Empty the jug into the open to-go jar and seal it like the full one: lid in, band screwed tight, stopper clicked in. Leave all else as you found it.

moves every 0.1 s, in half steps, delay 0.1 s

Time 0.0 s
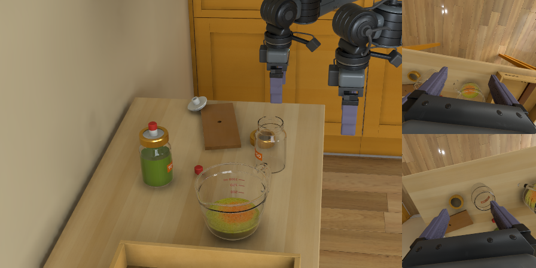C532 R538703627500600500481500402094e615646675 L568685557500600500481500402094e656639559

hold
B501502500
B504508500
B507516500
B511524500
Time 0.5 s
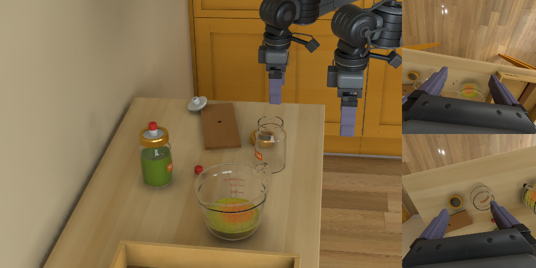C532 R536703625500600500481500402094e613646672 L566685554500600500481500402094e654639556

B515532500
B518539500
B521545500
B523550500
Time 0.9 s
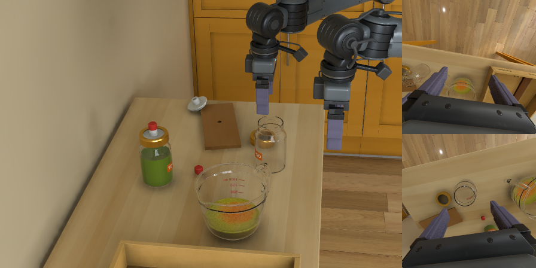C532 R525703610500600500481500402094e602646657 L555685539500600500481500402094e643639541

B525554500
B527557500
B528559500
B529561500
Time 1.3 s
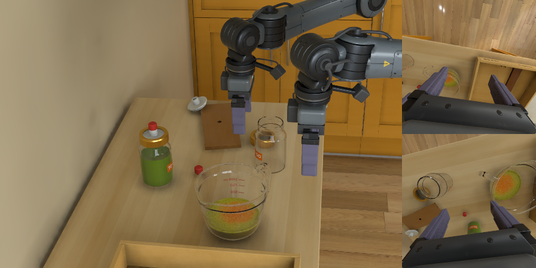C532 R509703587500600500481500402094e586646635 L539685516500600500481500402094e627639519

B529562499
B528561499
B527560500
B526557500
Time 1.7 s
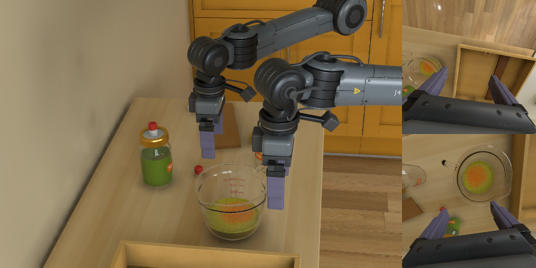C532 R491703563500600500481500402094e568646610 L521685492500600500481500402094e609639495

B525553500
B523548500
B520543500
B517537500
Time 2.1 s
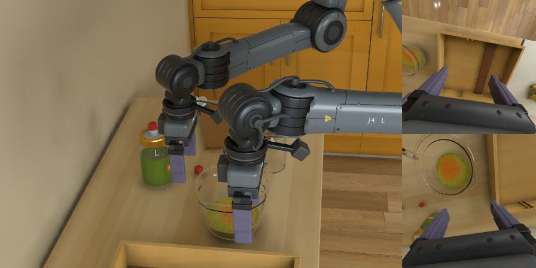C532 R477703543500600500481500402094e554646591 L506685472500600500481500402094e595639475

B514530500
B511523500
B507515500
B503507500
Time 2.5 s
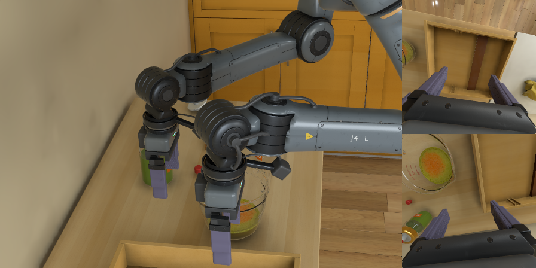C532 R470703533500600500481500402094e547646581 L499685462500600500481500402094e588639465

hold
hold
hold
hold
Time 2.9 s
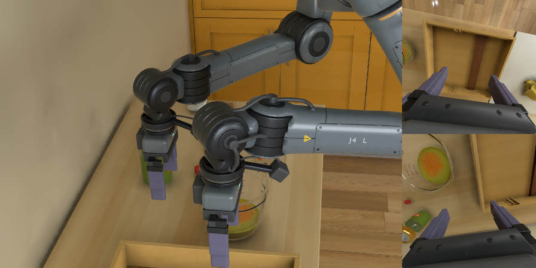C532 R470703534500600500481500402094e547646581 L500685463500600500481500402094e588639465

R507500506496500505500 L496500507499506502500
R517498513493500510500 L491500516498516506500
R534496527489500517500 L489502530495528511500
R542494534484500525500 L484502541492538514500
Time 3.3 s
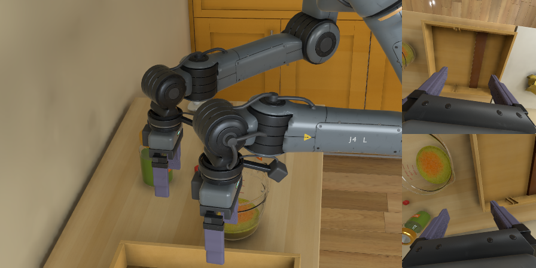C532 R473703536492600495481493402094e556648586 L498685466495600498469497405094e589638463

R549494538481500528500 L484504547491544516500
R549490538481500530500 L488502548491546516500
R553490541480498532500 L497502551490548518500
R551494540481496530500 L503502551492546519500
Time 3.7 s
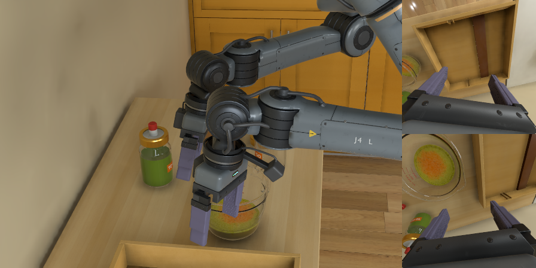C532 R485701545470593480485475404094e581649599 L495685477482598494440484422094e588633444

R548500535487494523500 L510502545497540516500
R539504530492490521500 L509502538500534515500
R536508532495488517500e554476550 L512502537500530513500
R530510524498488514500e538478547 L513500533501526511500
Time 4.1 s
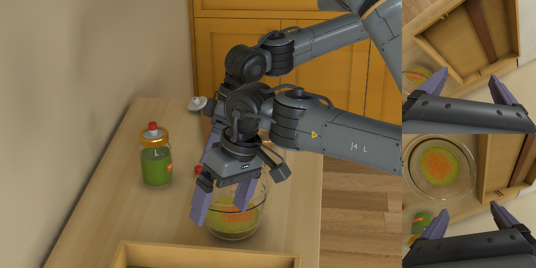C532 R494701552457586471497466406094e598644608 L498686486470595499423475441094e572623418

R523510520501488511500 L514500531503522509500
R521512515502488507500 L513500527504520507500
R520512516502488507500 L514502523505518506500e410476479
R522514517502488507500 L515502521502518507500e419490492
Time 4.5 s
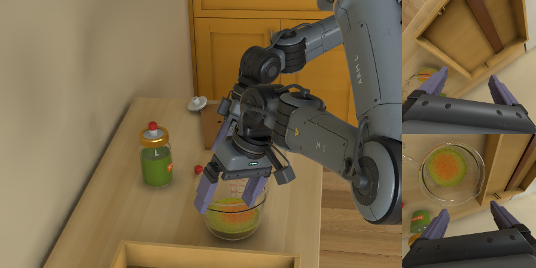C532 R499704556454583467508467406094e603641615 L500686491465593506416471453094e545614405

R531520522503484509500 L519502527503528511500e438504506
R540528533506476514500 L528504540506540514500e472508508
R549532538507470517500 L535504552510546516500e496502501
R549532538507470517500 L535502556512548516500e499494496
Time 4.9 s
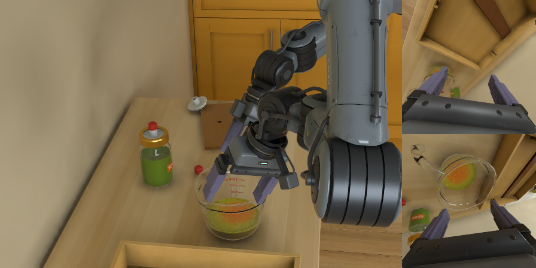C532 R508709563452580463527473408094e607635626 L506687500459589521410464476094e538615406

R549534538509470517500 L533502556514548515500
R549534538509470519500 L533502556515548513500
R550532536509470519500 L535502556518548510500
R549532538509472517500 L538502555519548508500
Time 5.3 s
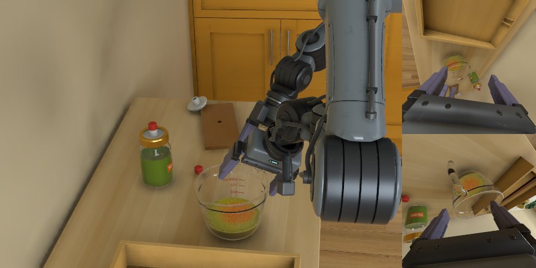C532 R519716571450575457551485415094e610627636 L513687512462580546411455505094e536612404

R547534537509472517500 L539500551519546506500
R545532537507472519500 L537500551518544501500
R538524528506478516500 L530502538515536500500
R526516518505486510500 L520500525511524499500
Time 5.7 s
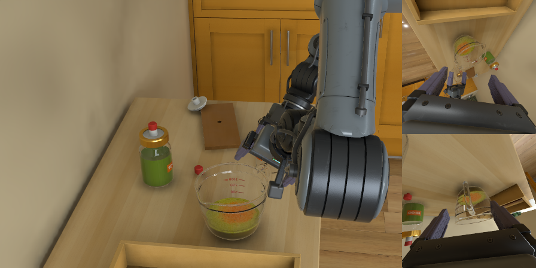C532 R528723579450571451568498427094e611622643 L521687523478572565417450527094e531611404

R514510508503494505500 L511500512504512499500
L501500502502504501500
R500500500500500500500 L500500500
hold
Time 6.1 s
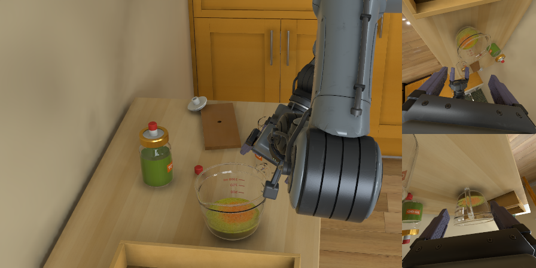C532 R530724580450571450570500429094e611622643 L522687524482571568419450530094e530611405

R500500500500500500460
R495506496500500500460
R488516490500500500460
R477530479
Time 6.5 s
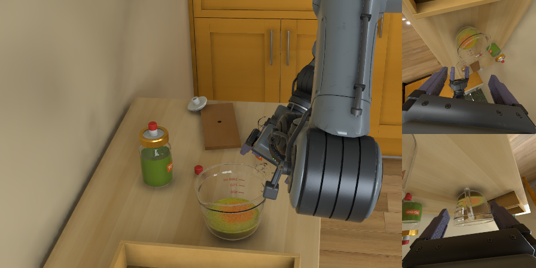C532 R529726579449571450570500429084e610623642 L522687524482571568419450530094e530611405

R468544467500498500463 L500500500
R465548462
R468544467
R476534476
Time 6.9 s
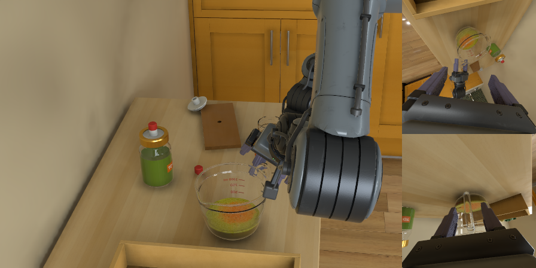C532 R522736571450570450571500430054e603633633 L522687524481571568419450530094e530611405

R484522485501500498460
R492514491501500498460
R497506495500500500467
hold
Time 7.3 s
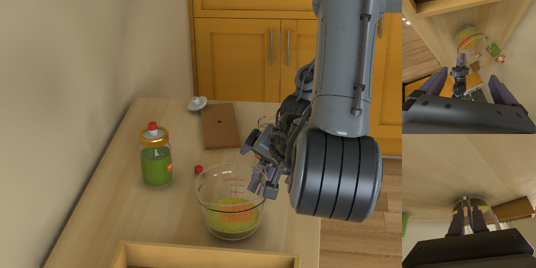C532 R519739569450571450571500429019e601636631 L522687524482571568419450530094e530611405

hold
R501494498
R500482500
R498462506500498500500
R495446515500492500500
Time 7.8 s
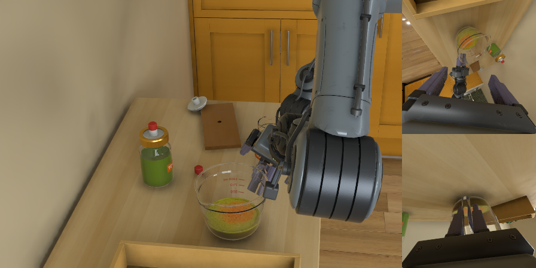C532 R520737569451572451571500429020e602634632 L522687524482571568419450530094e530611404

R484436533497482503500
R480430554497474503500
R478436573501470502500
R478444575502468501500
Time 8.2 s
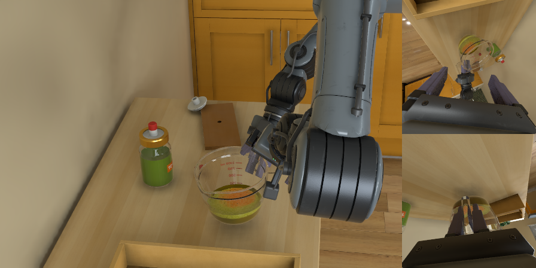C532 R518725579463577447581500442019e596626648 L522687524482571568419450530094e530611405

R476448572502466501500
R473446575502466501500
R475446578502466501500
R476446579502466501500
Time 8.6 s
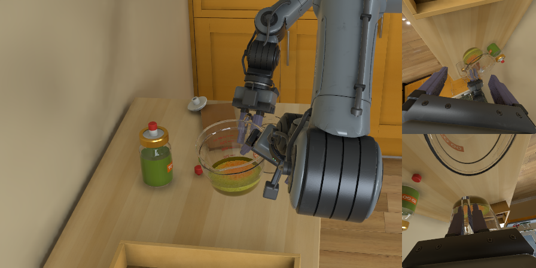C532 R514715595481581445594499466019e584618660 L522687524482571568419450530094e530611404

R477446577504466501500
R476448579504466501500
R476448580504466501500
R476446580503466503500
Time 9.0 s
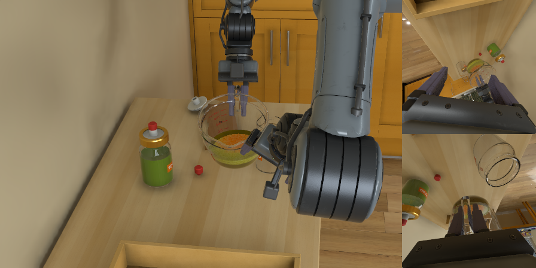C532 R510705613497586448600499493019e573610667 L522687524481571568419450530094e530611405

R476446580501466502500
R476448579502466501500e453464519
R475458576503468503500e448458520
R477468577503468503500e449458516
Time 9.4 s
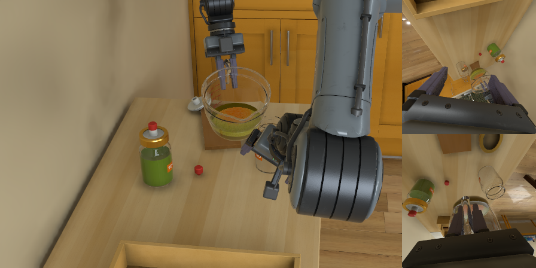C532 R506696630510589456598499521019e563603671 L522687524481571568419450530094e530611404

R480484575503466503500e450470508
R481500571503466503500e448480501
R480516565503468503500e447488495
R484528560501470502500e447494490
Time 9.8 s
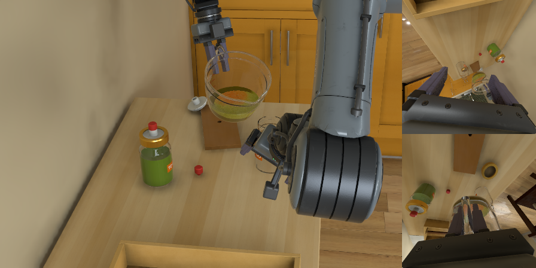C532 R501695646518593467589500547019e552598671 L522687524481571568419450530094e530611405

R488532548501474502500e451498489
R490530539500480500500e458500487
R493520525498488499500e466502490
R496508513496492499500e477500493
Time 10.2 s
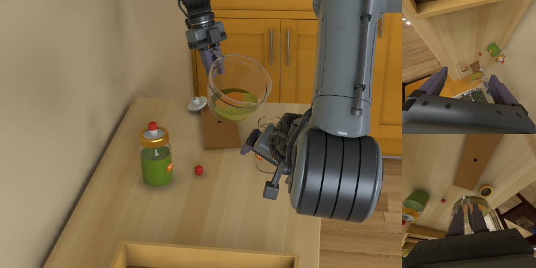C532 R499704656520595475578500562019e545598669 L522687524482571568419450530094e530611405

R498500506e483500495
Re485500495
hold
R502490501495500494500
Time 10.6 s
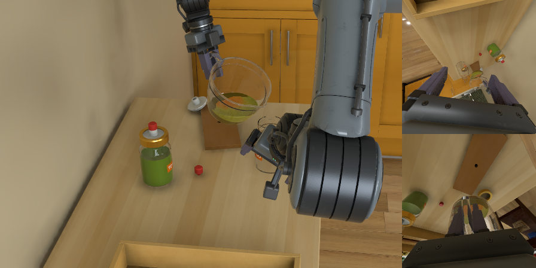C532 R498705657520595475577500564019e544597669 L522687524482571568419450530094e530611405

R502492501493500494500
hold
R500492500493500494500
hold
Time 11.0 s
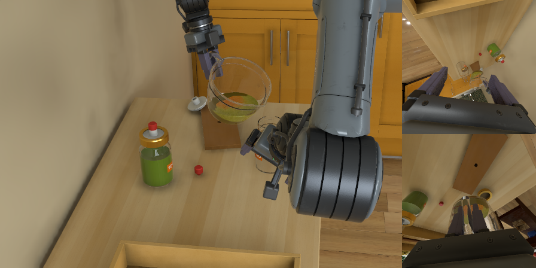C532 R498705657521594475577500564019e543598669 L522687524482571568419450530094e530611405

hold
hold
hold
R502490501
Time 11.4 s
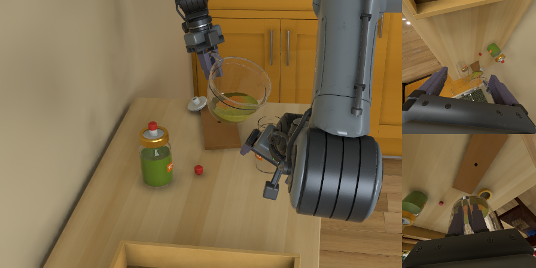C532 R498705657522594474577500564019e542598668 L522687524482571568419450530094e530611405

hold
hold
R502492501
R502492501493500496500
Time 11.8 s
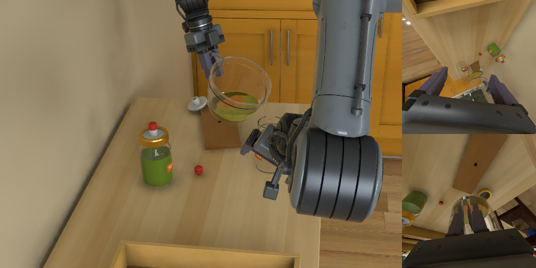C532 R498705657522594474577500564019e543598669 L522687524482571568419450530094e530611405

hold
hold
Re509512498
Re512522495
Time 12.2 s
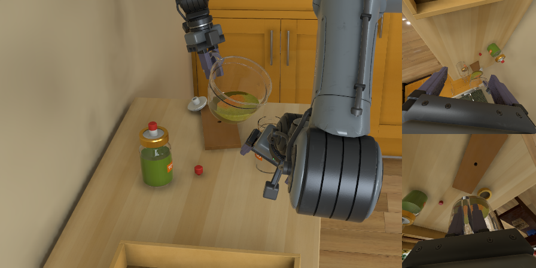C532 R498705657522594473577500564019e543598669 L522687524482571568419450530094e530611405

Re517532491
Re520542487
Re524552484
Re529562479
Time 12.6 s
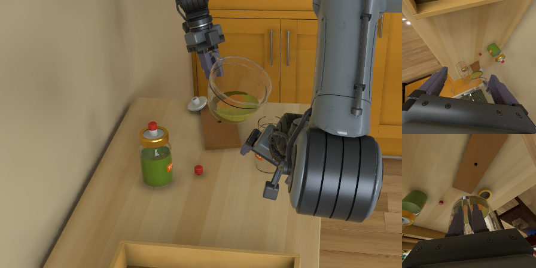C532 R499705657522594473577500564019e543598669 L522687524482571568419450530094e530611405

R500488500499500498500e537560480
R502482501500500500500e548554485
R511472499505502504500
R513466500510502507500
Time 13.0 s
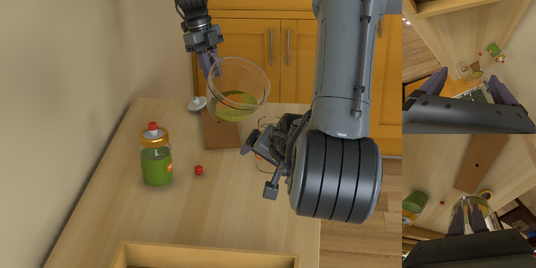C532 R498703657519595477577500564019e551604668 L522687524482571568419450530094e530611404

R509466492512500510500
R514468488512500510500
R513470485512500510500
R512470487510498509500
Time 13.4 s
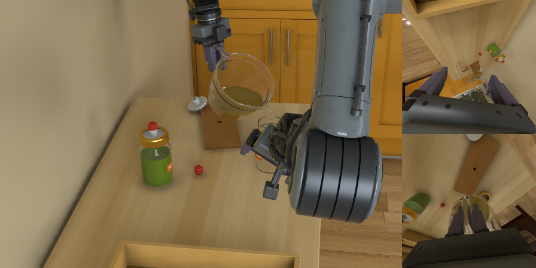C532 R501698655508599490577500564019e561598673 L522687524482571568419450530094e530611404

R510474488507498506500
R509478492505500504500
R505478491505500504500
R506478493505500504500
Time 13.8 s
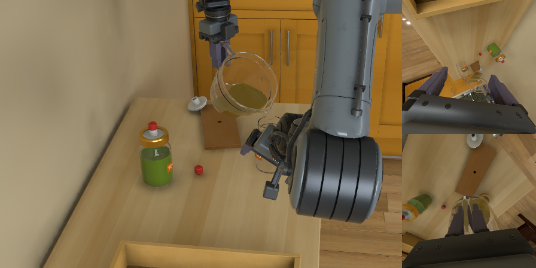C532 R503694653501600499577500564019e566594675 L522687524482571568419450530094e530611404

R506480493503500503500
R506482495503500503500
R504482495503500503500
R504482495503500503500
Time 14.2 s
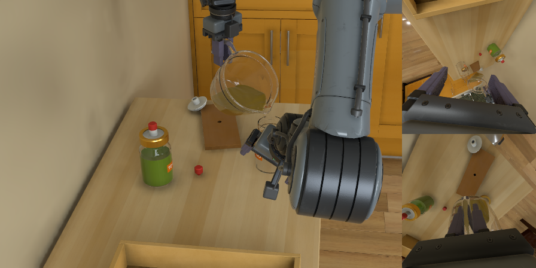C532 R504691651496600506577500564019e568592676 L522687524482571568419450530094e530611404

R506480495503500503500
R506480495503500503500
R506482493503500503500
R506482493503500503500
